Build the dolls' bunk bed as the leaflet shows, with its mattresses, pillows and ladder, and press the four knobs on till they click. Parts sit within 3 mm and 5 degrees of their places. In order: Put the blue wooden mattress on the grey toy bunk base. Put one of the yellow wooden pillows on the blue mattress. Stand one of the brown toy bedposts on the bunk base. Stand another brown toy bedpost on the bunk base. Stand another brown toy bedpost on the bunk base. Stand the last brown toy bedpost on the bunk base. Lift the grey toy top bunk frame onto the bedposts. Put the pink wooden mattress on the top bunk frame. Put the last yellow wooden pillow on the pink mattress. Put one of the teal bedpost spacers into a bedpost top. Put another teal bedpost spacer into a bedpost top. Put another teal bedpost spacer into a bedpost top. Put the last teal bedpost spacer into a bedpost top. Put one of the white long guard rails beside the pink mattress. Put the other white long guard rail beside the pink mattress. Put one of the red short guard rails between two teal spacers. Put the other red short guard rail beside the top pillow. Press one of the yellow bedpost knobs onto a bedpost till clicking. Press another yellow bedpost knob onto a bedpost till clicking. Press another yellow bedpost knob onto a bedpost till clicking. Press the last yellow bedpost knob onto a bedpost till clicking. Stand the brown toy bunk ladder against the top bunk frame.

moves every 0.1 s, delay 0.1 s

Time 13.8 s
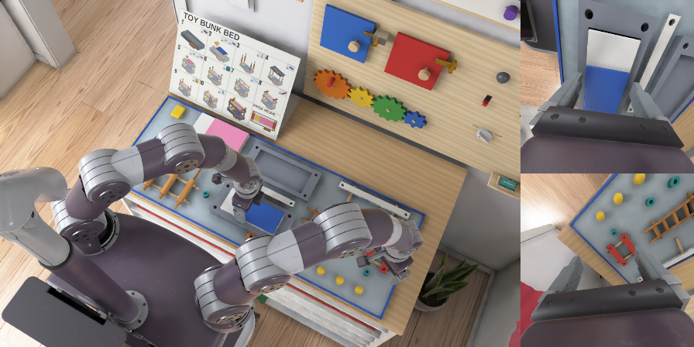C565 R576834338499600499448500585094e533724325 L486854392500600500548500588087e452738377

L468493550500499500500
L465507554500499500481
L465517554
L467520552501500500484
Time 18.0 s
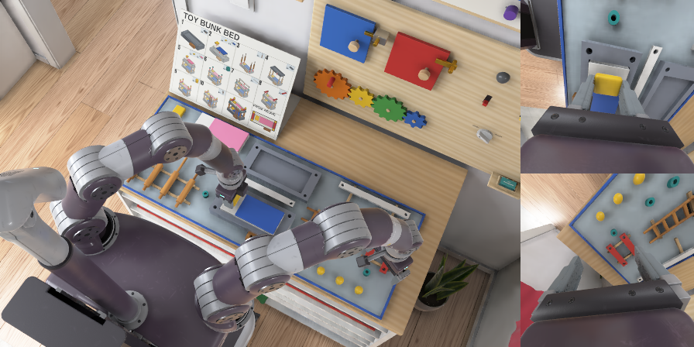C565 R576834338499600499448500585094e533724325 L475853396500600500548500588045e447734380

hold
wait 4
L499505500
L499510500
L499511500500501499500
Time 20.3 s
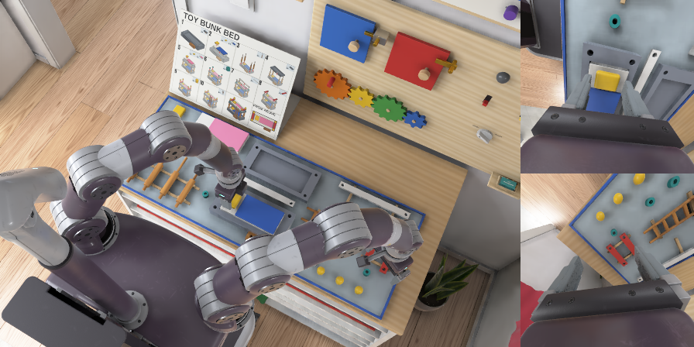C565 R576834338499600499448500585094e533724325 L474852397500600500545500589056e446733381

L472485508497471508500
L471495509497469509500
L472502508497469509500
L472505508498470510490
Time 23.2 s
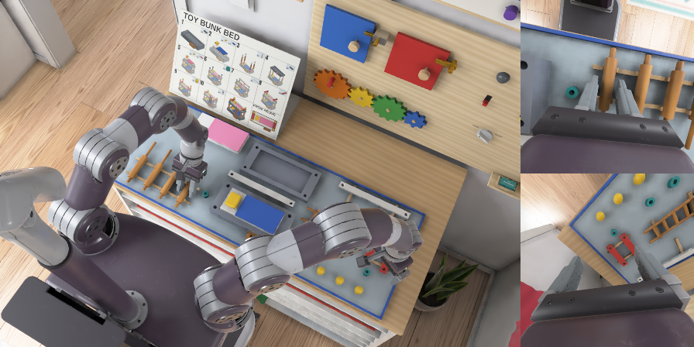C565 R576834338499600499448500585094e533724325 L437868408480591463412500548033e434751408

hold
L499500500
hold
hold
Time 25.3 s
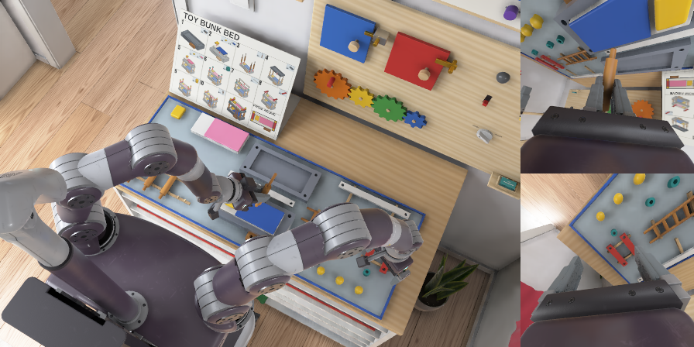C565 R576834338499600499448500585094e533724325 L499835392562574525460503592019e441726369

L542508485511507478500
L530516488508505482500
L516519493505503489500
L505517497502502495500
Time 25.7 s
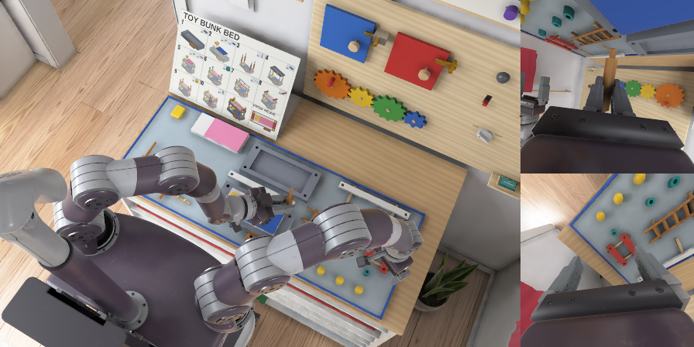C565 R576834338499600499448500585094e533724325 L518839385585545526471500596019e451744366

L500510499501501498500
hold
hold
hold
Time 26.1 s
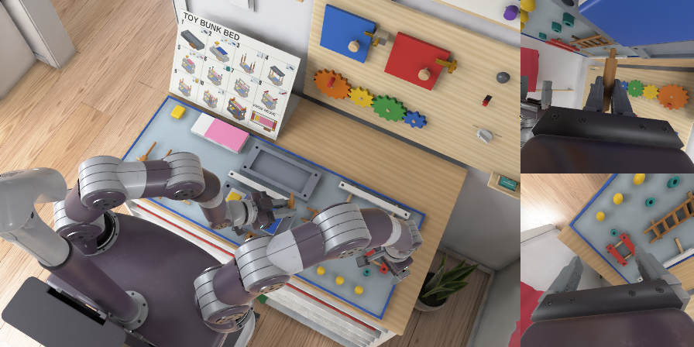C565 R576834338499600499448500585094e533724325 L519842385587542526472499596019e453750366

hold
hold
L499499500
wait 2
L499504502
L500510503500499500500
L500510502
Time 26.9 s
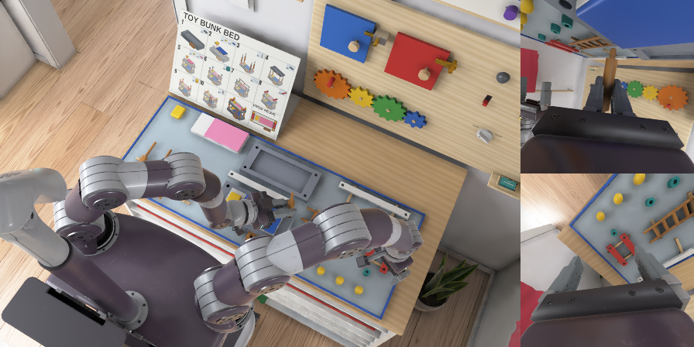C565 R576834338499600499448500585094e533724325 L519844386587542526472499596019e453751366

L499507500
L498503499
hold
hold
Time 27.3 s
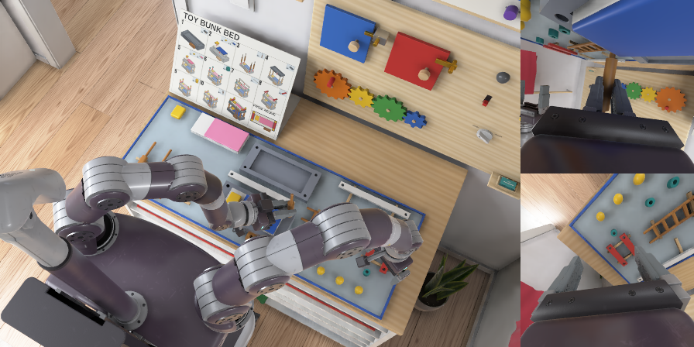C565 R576834338499600499448500585094e533724325 L519846386586542527471499596019e454754366

L500499500
L500499500
L500502500
L500506500
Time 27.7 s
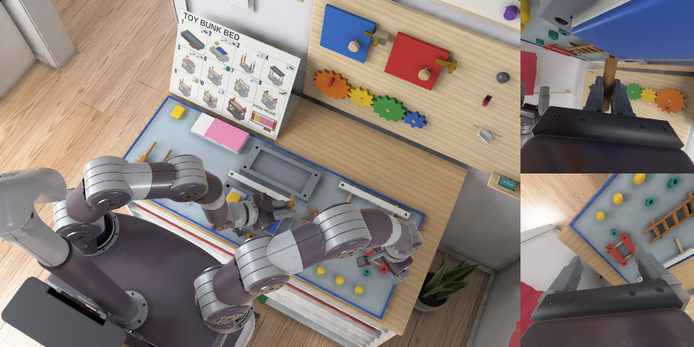C565 R576834338499600499448500585094e533724325 L519847386586543527471499596019e454755366

L500507500
L500505500
hold
L500500500
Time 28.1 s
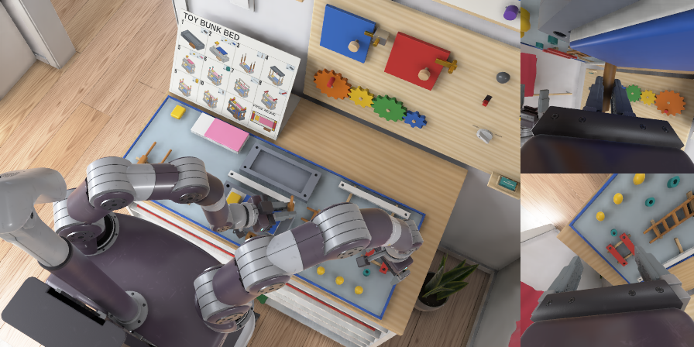C565 R576834338499600499448500585094e533724325 L519850386586543527471499596019e455757366

hold
hold
L499499500500500500500
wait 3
L499499500500500500511
hold
hold
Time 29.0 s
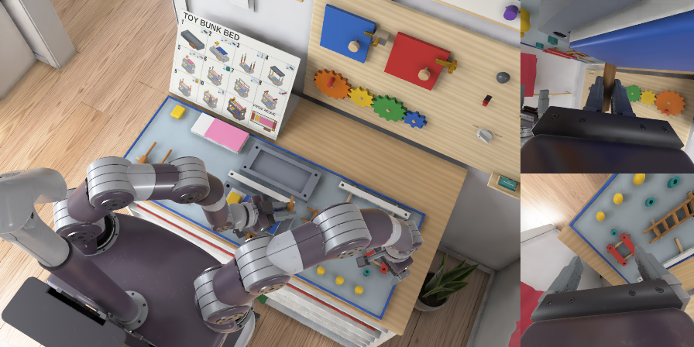C565 R576834338499600499448500585094e533724325 L519850386586543527471499596023e455757367

hold
hold
hold
hold
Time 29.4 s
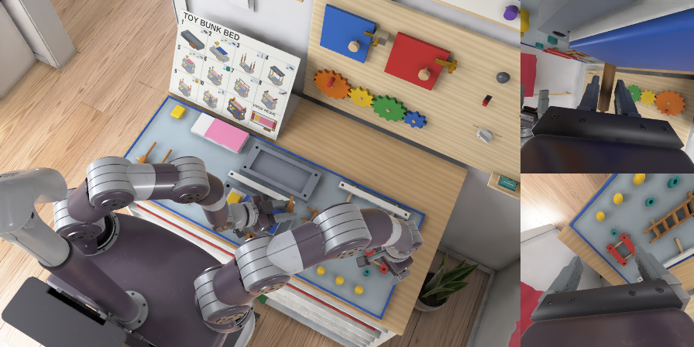C565 R576834338499600499448500585094e533724325 L519850386586543527471499596030e455757367

L489491496500500499500
L476484495500500501500
L459484502498499508500
L446489511496497517500
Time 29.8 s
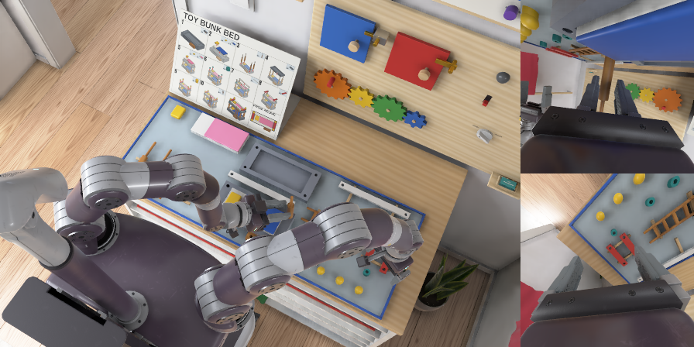C565 R576834338499600499448500585094e533724325 L512846385585545526471499596030e453753366

L438497517492494523500
L437504520489490526500
L440508521488487527500
L442509521487485527500
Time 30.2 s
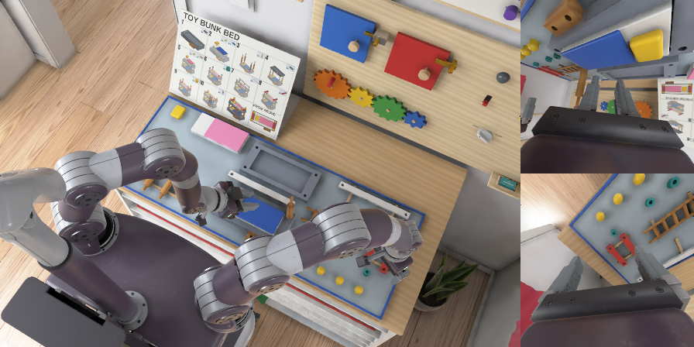C565 R576834338499600499448500585094e533724325 L487845392563573527461500592030e443736372

L442508522486485526500
L442508522485485526503
L442507521483485525500
L443506519482484524503
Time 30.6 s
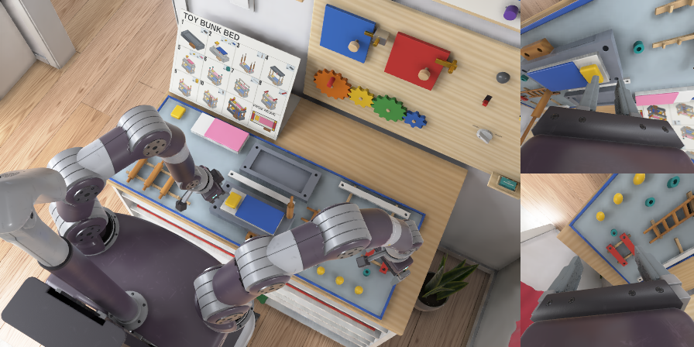C565 R576834338499600499448500585094e533724325 L464849401527594518443500582033e436727380

Re499500500 L444506518481484523500e492501536
L445506518480484521500e488508539
L447507518479483519500e484516541
L449508515479483517500e483522539
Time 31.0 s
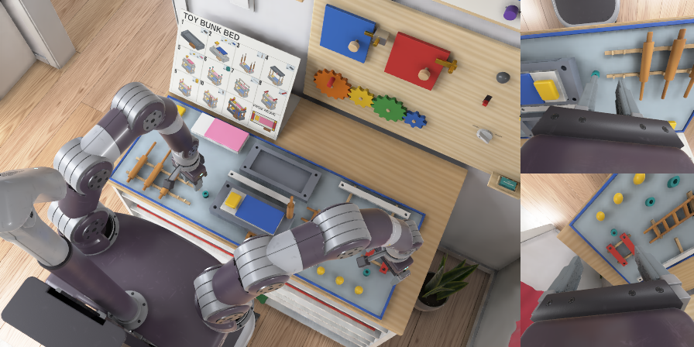C565 R576834338499600499448500585094e533724325 L442852409496600493426501567034e432727395

L457509513482485514500e484525536
L466510510485488512500e488528530
L477513507490492509500e493525522
L486514504494495505500e496521516
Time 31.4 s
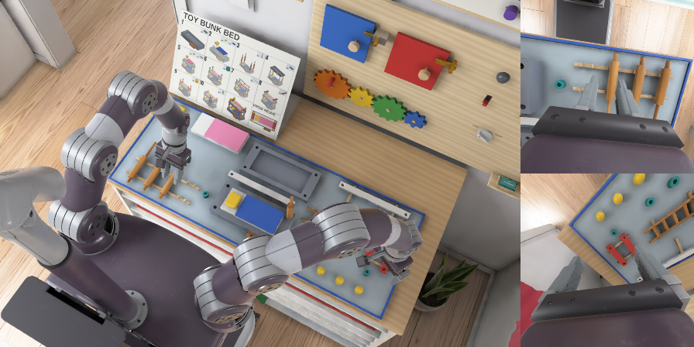C565 R576834338499600499448500585094e533724325 L426856414482592466414501551034e425737410

L493508502
L497502500
hold
hold
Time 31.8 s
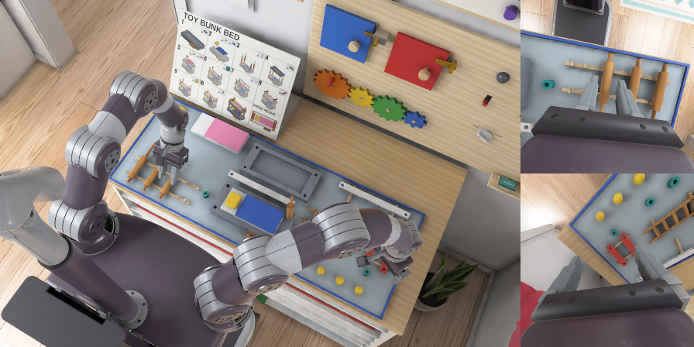C565 R576834338499600499448500585094e533724325 L423859415480591462412501548034e424743414

hold
L499509500
L499518499
L499520499
L499516500
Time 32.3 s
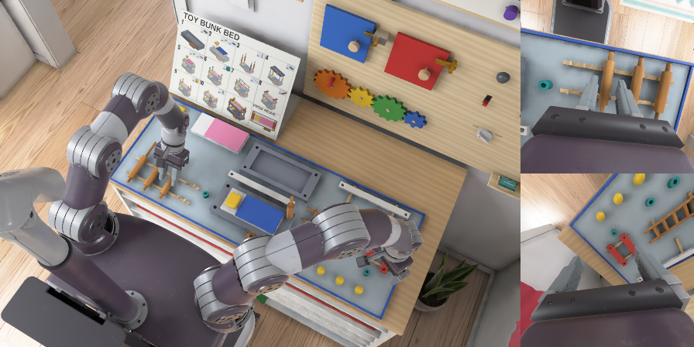C565 R576834338499600499448500585094e533724325 L424862415480591463412500548034e425746415

L499510500
L499505499
hold
hold
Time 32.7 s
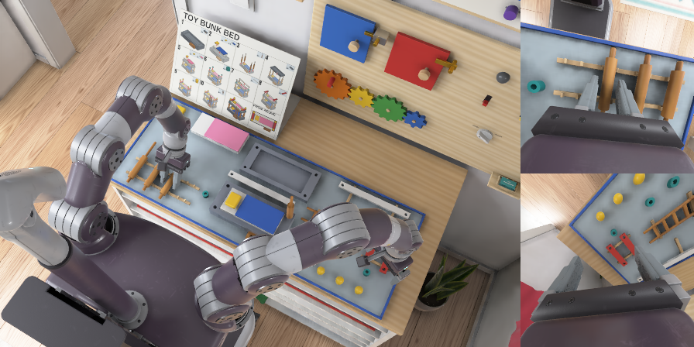C565 R576834338499600499448500585094e533724325 L423868415480591463412500548034e425750416

L499499500
L499499500500499500475
hold
L499500500
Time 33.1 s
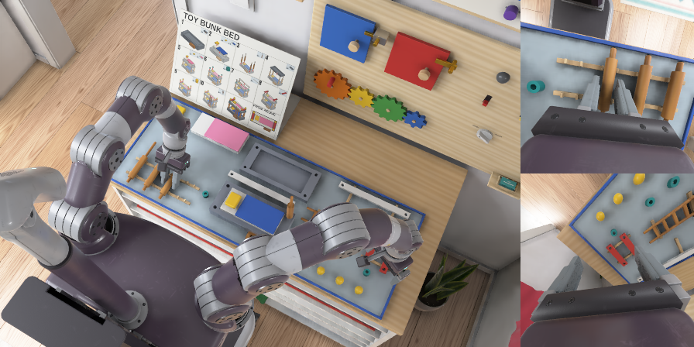C565 R576834338499600499448500585094e533724325 L423868415480591463412500548029e425750416

hold
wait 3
L504490500505503497500
L511481500510507493500
L519477499516511489500
